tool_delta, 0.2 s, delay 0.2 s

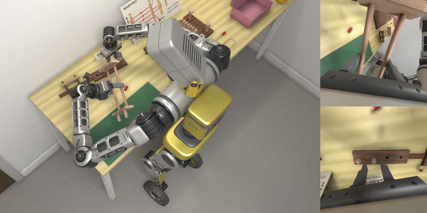R -168 1475 1042, 0 100 0, -67 0 -74, 37. L -120 1359 788, 72 55 42, 60 -80 0, 72. Base. Camera 1557, 6 89 46, 100 -6 0

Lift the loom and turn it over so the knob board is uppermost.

R500500500 L521498492513494546492 B500500500
